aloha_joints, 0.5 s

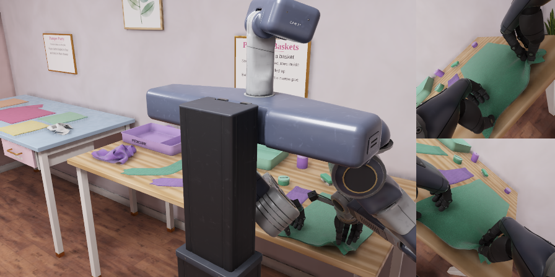R joints 61 43 -115 116 9 -70 61, 393 -86 41, -2 6 -100, 99 15 -1, 0, tips 16 37 125, 22 52 126, 6 52 126, -13 47 121, -27 49 110. L joints -99 61 129 115 -7 -48 -64, 380 74 22, 6 -3 -100, -98 19 -7, 35, tips 14 -22 124, 21 -71 125, 4 -72 126, -13 -72 122, -27 -74 109. Torso joints 610. Base. Camera -668 -458 751, 71 62 -32, 65 -76 -2
[-1.730, 1.071, 2.252, 2.005, -0.120, -0.844, -1.113, 0.36, 0.014, -0.022, 0.124, 0.021, -0.071, 0.125, 0.004, -0.072, 0.126, -0.013, -0.072, 0.122, -0.027, -0.074, 0.109, 1.065, 0.758, -2.014, 2.018, 0.155, -1.223, 1.071, 0.00, 0.016, 0.037, 0.125, 0.022, 0.052, 0.126, 0.006, 0.052, 0.126, -0.013, 0.047, 0.121, -0.027, 0.049, 0.110, 0.610, 0.000, 0.000, 0.000]

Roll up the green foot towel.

[-1.731, 1.062, 2.259, 1.992, -0.108, -0.836, -1.116, 0.35, 0.015, -0.022, 0.125, 0.022, -0.072, 0.126, 0.004, -0.072, 0.125, -0.013, -0.072, 0.122, -0.027, -0.074, 0.109, 1.064, 0.758, -2.013, 2.017, 0.156, -1.223, 1.070, 0.00, 0.020, 0.079, 0.102, 0.018, 0.027, 0.114, 0.005, 0.041, 0.120, -0.013, 0.047, 0.122, -0.027, 0.050, 0.110, 0.610, 0.000, 0.000, 0.000]
